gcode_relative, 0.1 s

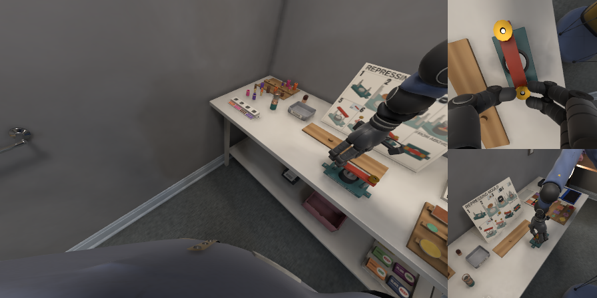R 565 -331 76, 0 0 -100, -56 83 0, 17, tips 0 -22 158, 15 18 161, -15 17 161. Base. Camera 128 14 544, 61 17 -77, 27 -96 -1

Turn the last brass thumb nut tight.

G91 G1 X-0.4 Y-0.1 Z0.0 A-0.2 B-0.1 C-10.1 S1.7
